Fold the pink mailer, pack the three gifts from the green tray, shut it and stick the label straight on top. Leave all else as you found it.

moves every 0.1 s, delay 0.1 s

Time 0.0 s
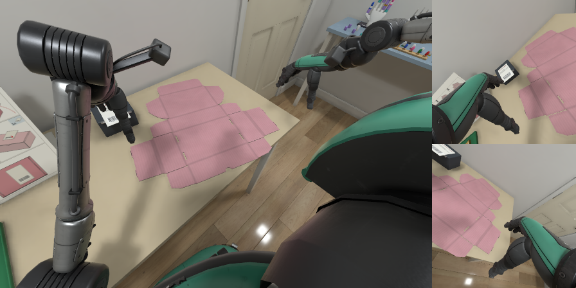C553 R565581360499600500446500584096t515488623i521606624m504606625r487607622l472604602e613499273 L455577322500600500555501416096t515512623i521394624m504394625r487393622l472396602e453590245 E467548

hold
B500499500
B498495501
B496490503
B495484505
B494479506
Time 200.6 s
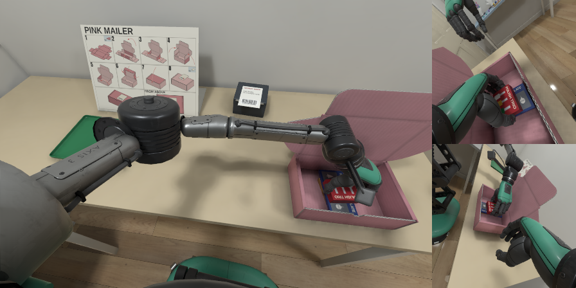C553 R633590285493600505416491554027t515526624i521568625m504568625r488569621l473571609e627525200 L582616299500600500400500502066t515494624i521413625m504413625r488413622l473417609e474559302 E512545

Lt500501500i500498500m500498500r500498500l500498500
Lt500501500i500497500m500497500r500497500l500497500
Lt500502500i500497500m500497500r500497500l500497500
Lt500508500i500492500m500492500r500492500l500489497
Lt500509500i500492500m500492500r500491500l500488496
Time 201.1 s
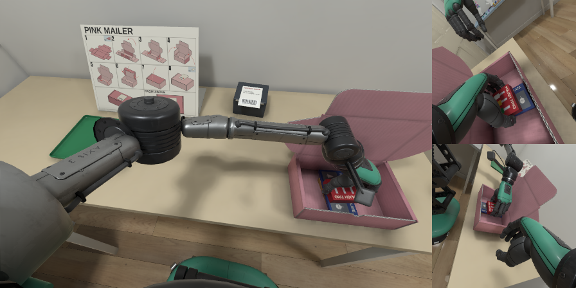C553 R633590285493600505416491554027t515526624i521568625m504568625r488569621l473571609e627525200 L582616299500600500400500502072t515496624i521410625m504410625r488410622l472413609e474559302 E512545

Lt500506500
Ll500497499
L499492501l500499500
L498478502
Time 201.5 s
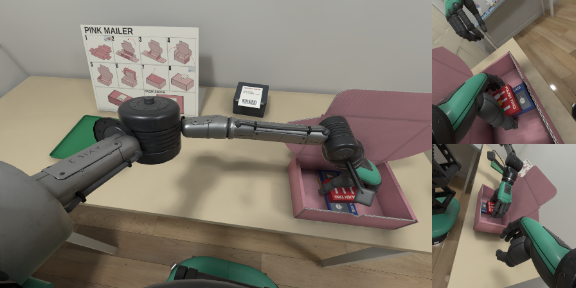C553 R633590285493600505416491554027t515526624i521568625m504568625r488569621l473571609e627525200 L582616299500600500400500502088t515505624i521402625m504402625r487402622l472401605e474559302 E512545

L497466503
L497463502
L493462501
L487462497e488481509
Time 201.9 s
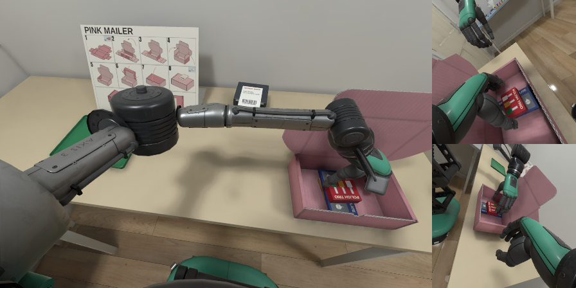C553 R633590285493600505416491554027t515526624i521568625m504568625r488569621l473571609e627525200 L581606300500600500400500502088t515505624i521402625m504402625r487401622l473402606e472554305 E512545

L486470497
L492484498
hold
hold
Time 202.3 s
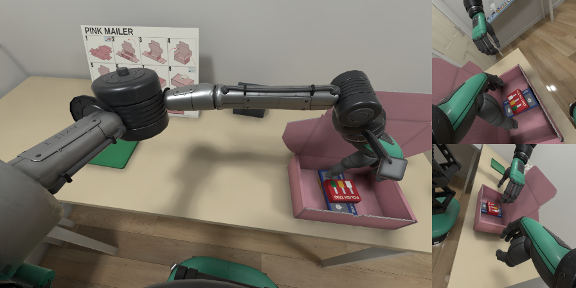C553 R633591285493600505416491554027t515526624i521568625m504568625r488569621l473571609e628525200 L577593299501600500400501502088t515505624i521402625m504402625r487401622l473402606e468549307 E512545

L500500500
hold
R499499500 B499499500
R498499501 L499500501 B499498500
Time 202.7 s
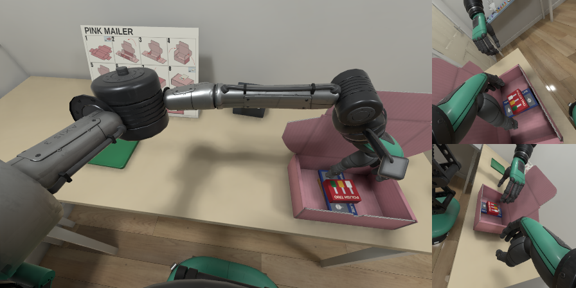C553 R633591285493600505416491554027t515526624i521568625m504568625r488569621l473571609e627525200 L576593299500600499400500502088t515505624i521402625m504402625r487401622l473402606e468549307 E512545

L498500501 B499497500
R498500501 L498500502 B499497500
R497500502 L497500502 B498496501
R496500503 L496500503 B498496501
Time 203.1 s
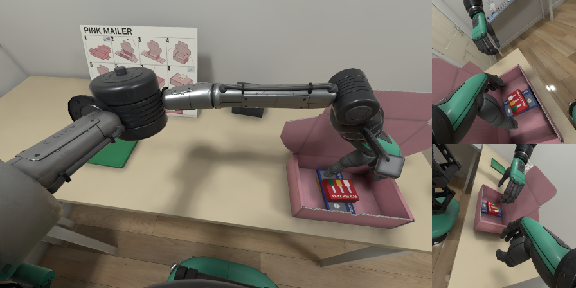C553 R632591285493600505416491554027t515526624i521568625m504568625r488569621l473571609e627525200 L576593300500600499400500502088t515505624i521402625m504402625r487401622l473402606e467549308 E512545

R496499503 L495499502 B497495501
R495500503 L496499503 B497494501
R494499503 L495500504 B497493501
R494500503 L495500504500501500500 B497493501
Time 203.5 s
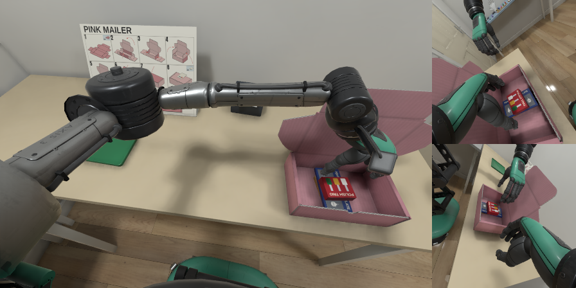C553 R631591286493600505416491554027t515526624i521568625m504568625r488569621l473571609e628525200 L574593301500600499400500502088t515505624i521402625m504402625r487401622l473402606e466549308 E512545

R494500505500501500500 L494500505 B496492501
R493499505 L493499505 B496491502
R493499505 L492499505 B495491502
R493500505 L493500505 B495491501
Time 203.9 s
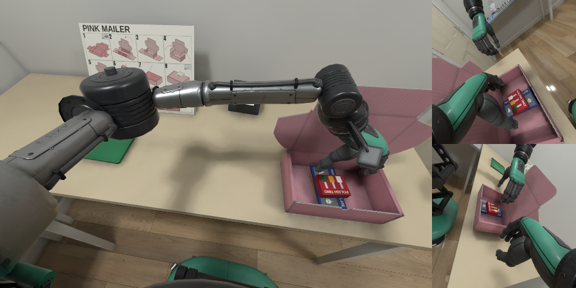C553 R628591288493600505417491555027t515526624i521568625m504568625r488569621l473571609e627525201 L571593303500600499400500503088t515505624i521402625m504402625r487401622l473402606e463550309 E512545

R491500505 L492500506 B495490501
R490499505 L491500507 B495489502
R491500506 L491500508 B494488502
R491500507 L491500507500501500500 B494487502
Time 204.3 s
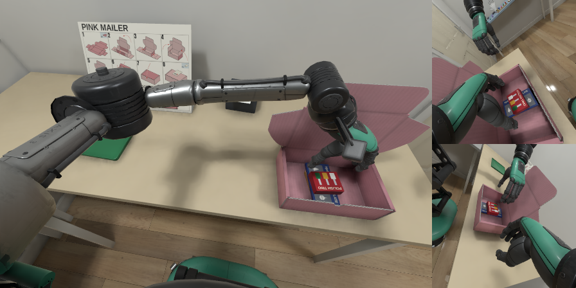C553 R624591291493600505417491555027t515526624i521568625m504568625r488569621l473571609e627526201 L568593306500600499400500503088t515505624i521402625m504402625r487401622l473402606e460550309 E512545

R490499507501501500500 L490499507 B494487502
R489499507 L490500507 B494487502
R489499507 L489500508 B493487502
R488499508 L489500509 B493486502
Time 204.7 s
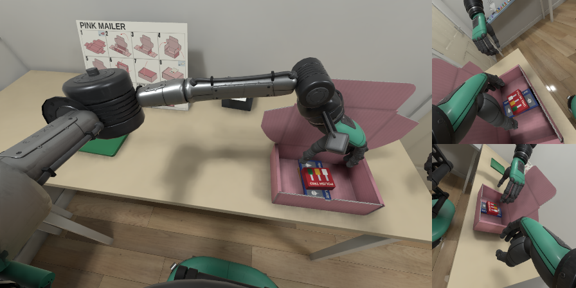C553 R620591294493600505417491555027t515526624i521568625m504568625r488569621l473571609e627527203 L564593309501600499400501504088t515505624i521402625m504402625r487401622l473402606e455550310 E512545

R489500508 L489500509 B493485503
R489500508 L489500509500501500500 B493485503
R489500508500501500500 L489500509e489497502 B493485503
R487499509 L488499509 B492485502
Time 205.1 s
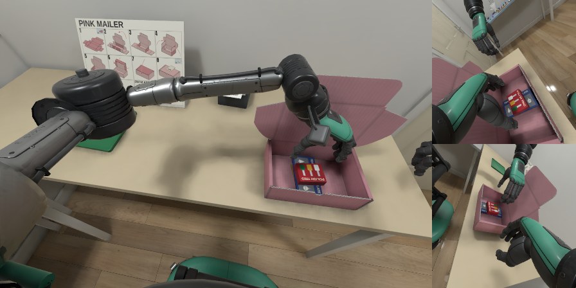C553 R615591297493600505417491555027t515526624i521568625m504568625r488569621l473571609e628529204 L559593313501600499400501505088t515505624i521402625m504402625r487401622l473402606e451551310 E512545

R487499509 L487499509 B492484502
R487499509 L488499510 B492484502
R488500508 L488500510500501500500 B493484503
R487500509500501501500 L488500510 B492483503
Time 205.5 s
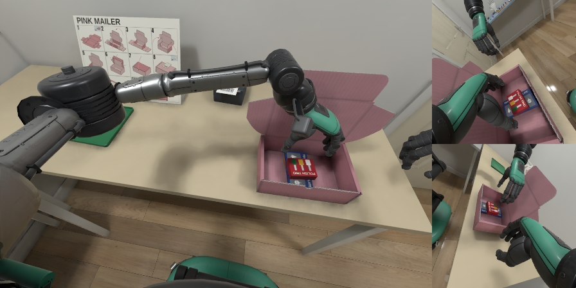C553 R611590300493600505418492556027t515526624i521568625m504568625r488569621l473571609e629531206 L555593316501600500400501505088t515505624i521402625m504402625r487401622l473402606e447550310 E512545

R487499510 L487500510 B492483503
R487499509 L487500510 B492483502
R487500509501500500500 L488500509 B492484503
R486500510 L487500511500501501500 B492483503
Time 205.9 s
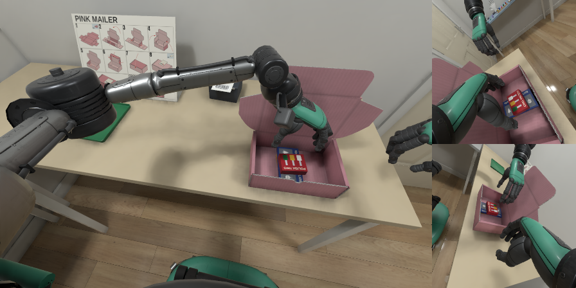C553 R605590304493600505418491557027t515526624i521568625m504568625r488569621l473571609e629534209 L549593320501600499400501505088t515505624i521402625m504402625r487401622l473402606e442550310 E512545

R486499510500501500500 L487499511 B492483503
R487499509 L487499511 B492483502
R488500509 L488500510 B491484503
R487500509 L488500510 B492483503
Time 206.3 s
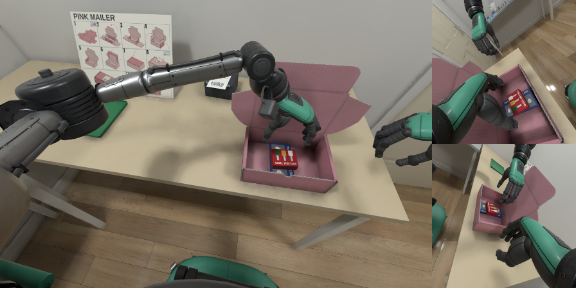C553 R600590308493600505418491557027t515526624i521568625m504568625r488569621l473571609e629537212 L544593325500600499400500506088t515505624i521402625m504402625r487401622l473402606e438550310 E512545

R486499509501501500500 L487500510500501500500 B492483503
R487499509 L488500510 B492484502
R489500509 L489500511 B492484502
R488499509 L488499510 B492484502
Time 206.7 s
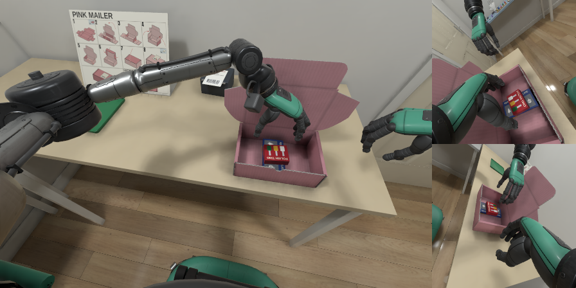C553 R595590311493600505419491558027t515526624i521568625m504568625r488569621l473571609e629540215 L539593328500600500400500507088t515505624i521402625m504402625r487401622l473402606e435551309 E512545

R487499509 L488500510e492497499 B493484503
R488500509500501500500 L489500509e492497499 B493485503
R488500508 L489500509500501500500e493498498 B493485503
R489500508 L489500509 B492485502
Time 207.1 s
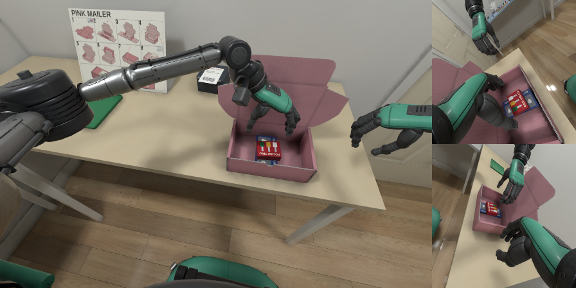C553 R590590316493600505419491559027t515526624i521568625m504568625r488569621l473571609e628543220 L534593333500600500400500507088t515505624i521402625m504402625r487401622l473402606e432550309 E512545

R489499508 L489499509 B493486502
R489500507 L490500508 B493486502
R490500508500501500500 L490500509 B494487502
R490499508 L490500509 B494487502
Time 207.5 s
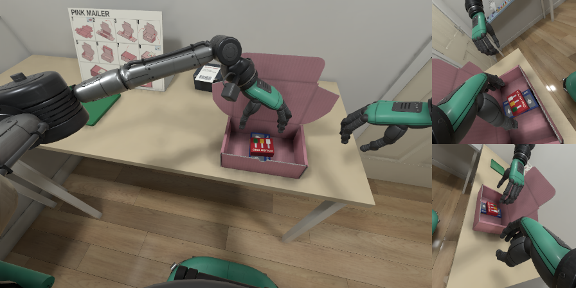C553 R585591319493600505419491559027t515526624i521568625m504568625r488569621l473571609e628546224 L530593337500600499400500508088t515505624i521402625m504402625r487401622l473402606e430550308 E512545

R491499507 L491499508500501500500 B494488502
R490499507 L491500507 B494488502
R491500506 L492500507 B494489502
R491499506 L492499507 B495489502
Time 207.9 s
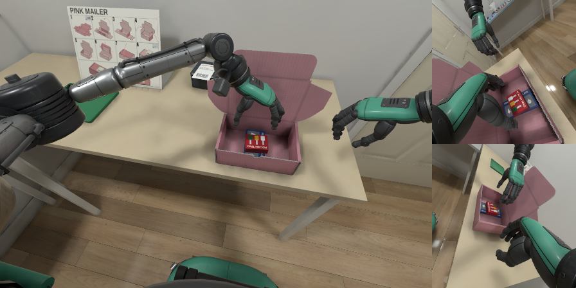C553 R581591322493600505420492559027t515526624i521568625m504568625r488569621l473571609e627548227 L526593340500600499400500509088t515505624i521402625m504402625r487401622l473402606e428551308 E512545

R492500506 L493499507 B495490502
R493500506 L493500506 B496490501
R494500505500501501500 L493500506 B496491501
R494499504 L493500505 B496492501
